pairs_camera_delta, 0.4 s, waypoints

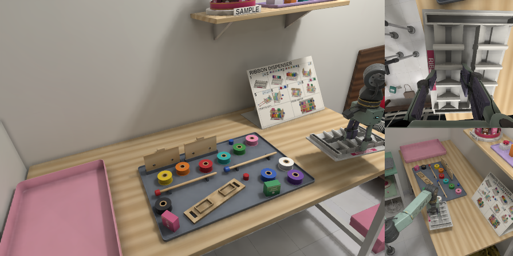R 597 50 910, 8 86 50, -22 -47 85, 50. Base. Camera 668, -7 -86 -51

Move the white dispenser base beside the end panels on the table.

position x=-1 y=-7 z=-5 rotation rx=+1.7 ry=-0.4 rz=+0.4 grip=-12 | base forward=+7 left=+8 turn_left=+0.0
